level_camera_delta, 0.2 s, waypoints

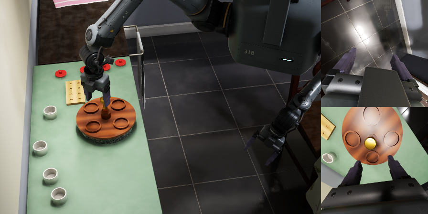R -233 1152 1293, 1 100 4, 91 1 -42, 68. L 396 1404 1242, -45 89 -12, -82 -35 46, 94. Base. Camera 2193, 0 68 74, 100 0 0

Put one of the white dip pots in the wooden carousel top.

R485512457505460499500 L500500500 B500500500
